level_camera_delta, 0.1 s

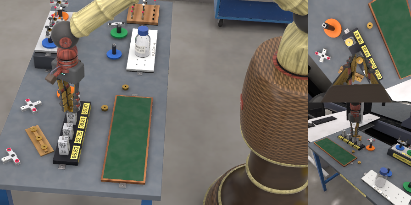R -224 1137 1255, 0 100 0, 87 0 -49, 21. Camera 1231, 3 66 75, 100 -4 0

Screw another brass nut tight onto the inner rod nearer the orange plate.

R500500500500562500515
